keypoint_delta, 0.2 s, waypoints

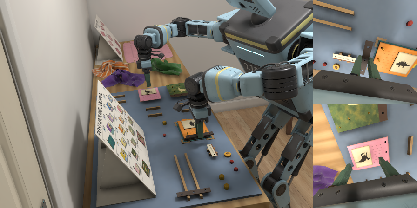R -108 675 1642, 0 100 -1, 14 -1 -99, 80. L 102 699 1133, 0 100 -1, -14 1 99, 19. Base. Camera 763, -4 44 90, 100 9 0

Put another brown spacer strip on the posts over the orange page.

R496500507499500501499500501 L500500500501500491499500508 B500500500
